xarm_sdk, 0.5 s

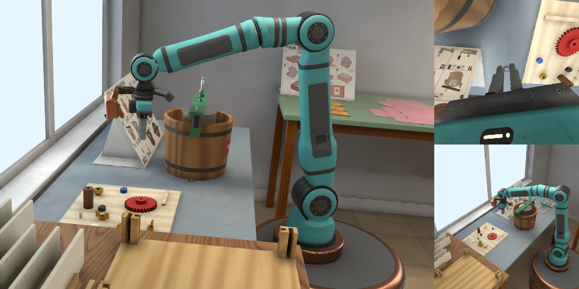R 653 203 157, 0 1 -100, -43 90 1, 14. Base. Camera 168 1664 645, 15 -94 -31, -98 -18 8
arm.set_servo_cartesian([653.1, 203.1, 157.4, 179.4, 0.1, -154.4])
arm.set_gripper_position(107)
base.move(0.0, 0.0, 0.0)

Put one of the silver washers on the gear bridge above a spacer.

arm.set_servo_cartesian([633.5, 72.8, 232.1, 180.1, 0.2, -170.6])
arm.set_gripper_position(0)
